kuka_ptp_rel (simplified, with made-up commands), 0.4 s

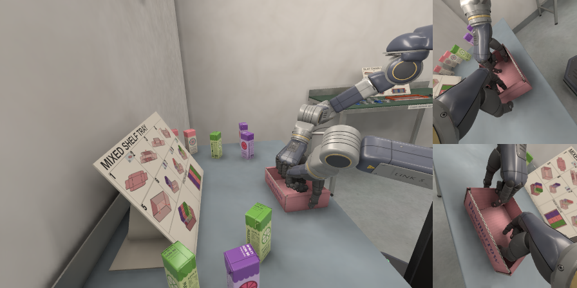R joints 29 54 -77 88 45 -62 13, 531 -17 898, 1 1 -100, 77 64 1, 18, tips 15 23 124, 15 69 126, 7 43 74, -10 40 66, -21 39 60. L joints 33 58 -64 70 82 -79 -58, 534 103 915, 0 0 -100, -10 99 0, 19, tips 15 -23 124, 15 -71 126, 6 -43 78, -10 -40 66, -21 -39 60. Torso joints 602. Base. Camera 774 585 1293, 1 -93 -37, -100 2 -7

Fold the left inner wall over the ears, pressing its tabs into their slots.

R: GRIP(29.3)
L: PTP_REL {A1 0.64, A2 -0.63, A3 0.79, A4 -0.11, A5 1.03, A6 -0.02, A7 -1.40}
L: GRIP(15.2)
L: SET_thumb({thumb_x 0.1, thumb_y -2.9, thumb_z 1.0})
L: SET_index({index_x -0.2, index_y -2.8, index_z 0.7})
L: SET_middle({middle_x 0.2, middle_y 0.2, middle_z -3.8})
